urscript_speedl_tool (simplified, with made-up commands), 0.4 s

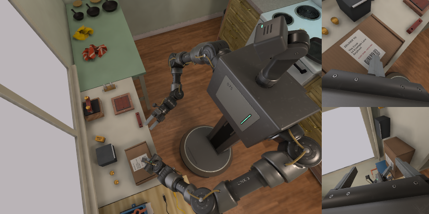R -124 1033 371, -68 17 -71, 17 98 7, 110. L -139 1116 168, -49 79 37, 60 0 80, 0. Base. Camera 1220, -4 90 44, 100 4 0

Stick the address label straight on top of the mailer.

right: speedl(in_tool([0.000, 0.000, 0.000, 0.00, 0.00, 0.00]), a=5)
right: rq_move(0)
left: speedl(in_tool([0.007, 0.003, -0.013, 0.00, 0.00, 0.00]), a=5)
left: rq_move(254)
set_base([0.000, 0.000, 0.000])
